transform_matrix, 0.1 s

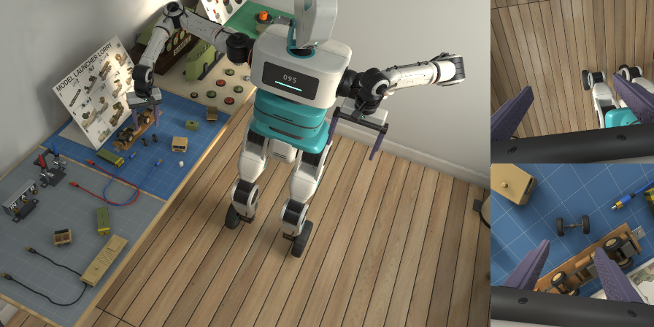R 278 -527 863, 0 0 -100, 71 -71 0, 72. L 339 281 1184, 0 0 -100, 0 -100 0, 128. Base. Camera 1437 310 2191, -64 -22 -74, -41 91 9
right matrix: 0.708 0.706 -0.001 0.278 0.706 -0.708 -0.003 -0.527 -0.003 0.001 -1.000 0.863; gripper: 0.072
left matrix: 1.000 0.001 0.001 0.339 0.001 -1.000 0.001 0.281 0.001 -0.001 -1.000 1.184; gripper: 0.128
base: 0.000 0.000 0.000

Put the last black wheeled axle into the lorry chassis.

right matrix: 0.583 0.813 -0.005 0.292 0.813 -0.583 0.005 -0.512 0.001 -0.007 -1.000 0.857
left matrix: 1.000 0.001 0.000 0.339 0.001 -1.000 0.000 0.281 0.000 0.000 -1.000 1.184
